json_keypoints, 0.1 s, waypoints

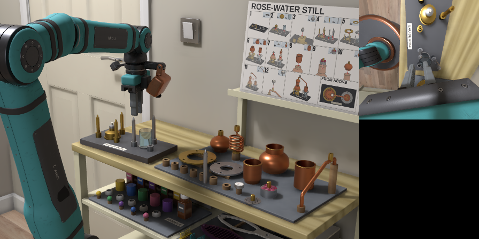R 398 190 145, 0 1 -100, 85 52 0, 22. Camera -443 -1133 598, 58 76 -29, 80 -61 0
{"arm": {"points": [398.4, 189.1, 265.4, 380.5, 179.0, 145.4, 415.9, 200.6, 145.5]}}

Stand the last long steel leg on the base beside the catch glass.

{"arm": {"points": [402.1, 105.5, 283.7, 383.2, 97.2, 163.7, 420.3, 115.7, 163.7]}}
